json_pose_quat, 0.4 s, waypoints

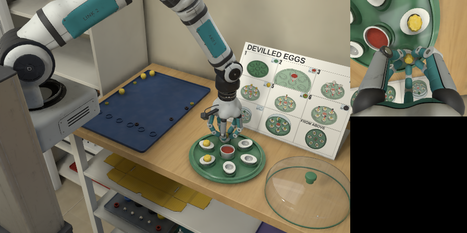R 537 -296 44, 0 0 -100, 95 32 0, 32, tips 0 -24 146, 23 -8 146, 14 19 146, -14 19 147, -23 -8 147. Base. Camera -402 -757 867, 66 47 -58, 56 -83 -4
{"arm": {"position": [0.537, -0.296, 0.044], "rotation": [0.001, 0.585, 0.811, 0.000], "gripper": 0.032, "thumb": [0.000, -0.024, 0.146], "index": [0.023, -0.008, 0.146], "middle": [0.014, 0.019, 0.146], "ring": [-0.014, 0.019, 0.147], "little": [-0.023, -0.008, 0.147]}, "base": [0.000, 0.000, 0.000]}

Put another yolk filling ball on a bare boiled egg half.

{"arm": {"position": [0.544, -0.280, 0.072], "rotation": [0.001, 0.585, 0.811, -0.001], "thumb": [0.000, -0.024, 0.147], "little": [-0.023, -0.007, 0.147]}}
